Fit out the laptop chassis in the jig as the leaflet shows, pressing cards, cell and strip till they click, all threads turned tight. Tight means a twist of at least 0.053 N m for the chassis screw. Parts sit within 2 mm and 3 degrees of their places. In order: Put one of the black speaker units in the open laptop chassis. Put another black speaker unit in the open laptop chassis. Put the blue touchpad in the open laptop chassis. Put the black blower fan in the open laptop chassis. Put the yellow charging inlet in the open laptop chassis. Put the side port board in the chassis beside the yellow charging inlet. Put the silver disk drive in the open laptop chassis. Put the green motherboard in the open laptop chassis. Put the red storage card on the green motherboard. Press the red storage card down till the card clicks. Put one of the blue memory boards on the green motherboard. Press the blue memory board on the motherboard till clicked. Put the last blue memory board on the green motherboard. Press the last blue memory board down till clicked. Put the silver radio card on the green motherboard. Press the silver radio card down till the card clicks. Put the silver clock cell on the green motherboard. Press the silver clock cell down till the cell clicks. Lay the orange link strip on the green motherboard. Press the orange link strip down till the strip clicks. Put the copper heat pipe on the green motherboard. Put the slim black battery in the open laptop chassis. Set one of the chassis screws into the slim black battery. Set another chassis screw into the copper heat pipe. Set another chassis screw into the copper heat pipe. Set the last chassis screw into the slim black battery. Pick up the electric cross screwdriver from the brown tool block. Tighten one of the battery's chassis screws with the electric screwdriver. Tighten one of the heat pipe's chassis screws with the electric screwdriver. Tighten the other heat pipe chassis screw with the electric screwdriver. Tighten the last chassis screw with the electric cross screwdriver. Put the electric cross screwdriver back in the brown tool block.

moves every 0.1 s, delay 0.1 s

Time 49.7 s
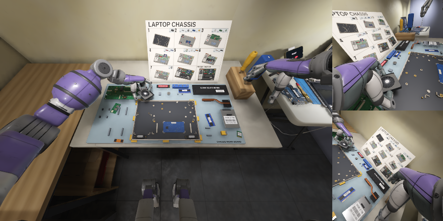C560 R582577318500600500467500594096t515488623i521606624m504606625r487607622e625518229 L472616342531590469428501431031t516484608i516422609m506455563r490457556e408573274 E500560

L501500497500519500500
L500500498500519500500
L500500498499520500500
L501500497499520500500
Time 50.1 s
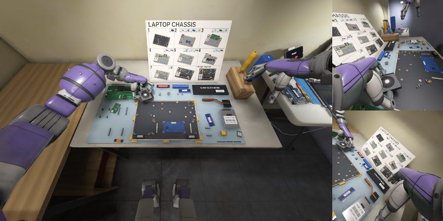C560 R582577318500600500467500594096t515488623i521606624m504606625r487607622e625518229 L472617340521590462411501454031t516484608i516422609m506455563r490457556e414571281 E500560

L501500497500520501500
L501499497500520501500
L501499497499519500500
L501500497499520500500
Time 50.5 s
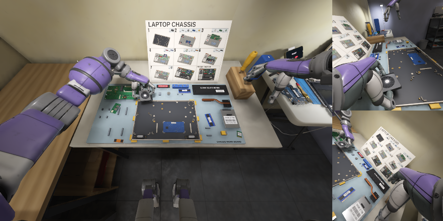C560 R582577318500600500467500594096t515488623i521606624m504606625r487607622e625518229 L471616339509590457402501481031t516484608i516422609m506455563r490457556e422567288 E500560

L501500497500520501500
L502500497500520501500
L501500497500519500500
L501500497499519500500
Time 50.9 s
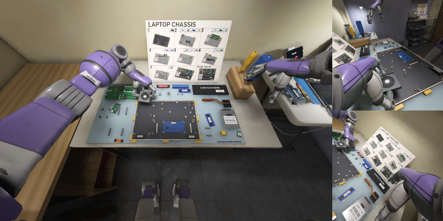C560 R582577318500600500467500594096t515488623i521606624m504606625r487607622e625518229 L471616337497590456400501509031t516484608i516422609m506455563r490457556e432563295 E500560

L501500496499520501500
L502500496500520501500
L501500496500520501500
L500500496500520501500e543480508
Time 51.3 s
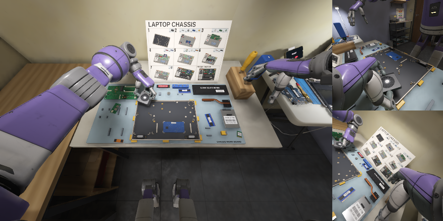C560 R583577318500600500467500594096t515488623i521606624m504606625r487607622e625518229 L471617336485589458407501536031t516484608i516422609m506455563r490457556e444557300 E500560

L500499495500518501500e532487504
L500498496500511501500e514495501
hold
hold
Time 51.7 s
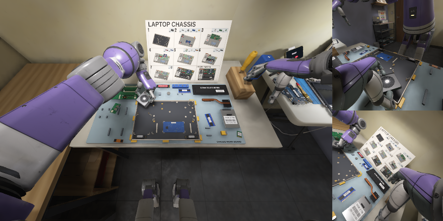C560 R582577317500600500467500594096t515488623i521606624m504606625r487607622e625518229 L471616334474589462418501557031t516484608i516422609m506455563r490457556e456552302 E500560

hold
hold
L501501497e482511497
L499501493500501500500e466520493
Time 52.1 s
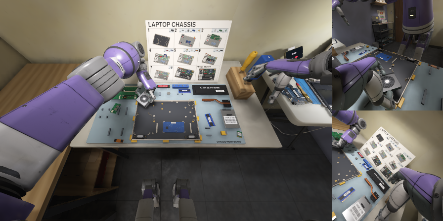C560 R583577318500600500467500594096t515488623i521606624m504606625r487607622e625518229 L471616334474589462418500558031t516484608i516422609m506455563r490457556e457552302 E500560

L496501489500503500500e466519492
L497500487499505500500e476513493
L499500488498509500500e491504497
L499501489498514500500
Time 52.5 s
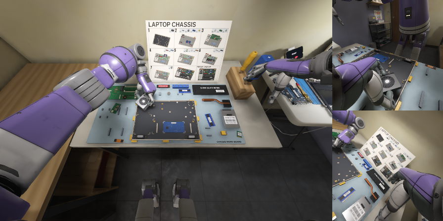C560 R583577318500600500467500594096t515488623i521606624m504606625r487607622e625518229 L470617330471589464422500562031t516484608i516422609m506455563r490457556e445559299 E500560

L500501492498517500500
L501502494498517501500e513494504
L501502496498518501500e516489506
L500502498498518501500e519488505
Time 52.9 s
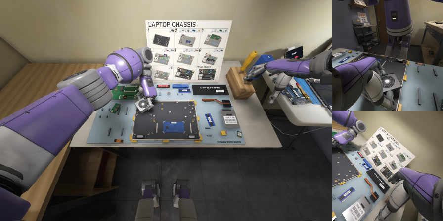C560 R583577318500600500467500594096t515488623i521606624m504606625r487607622e625518229 L470617327462587469439501579031t516484608i516422609m506455563r490457556e447558300 E500560

L501502499498518500500
L501502500498518501500
L501503500498519501500
L501503499498519501500
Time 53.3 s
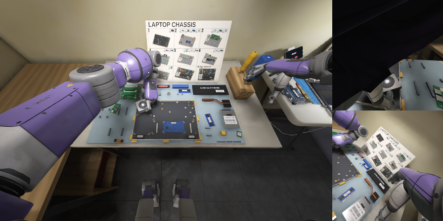C560 R582577318500600500467500594096t515488623i521606624m504606625r487607622e625518229 L470618327455586478462504592031t516484608i516422609m506455563r490457556e455555301 E500560

L501504499498518501500
L501504499498517501500
L500505499499515501500
L500505499499512500500
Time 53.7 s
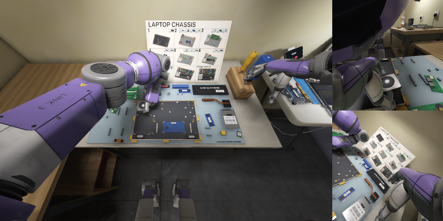C560 R583577318500600500467500594096t515488623i521606624m504606625r487607622e625518229 L470620327449585488487506599031t516484608i516422609m506455563r490457556e461554300 E500560

L500506499499509500500
L500505499499507501500
hold
hold
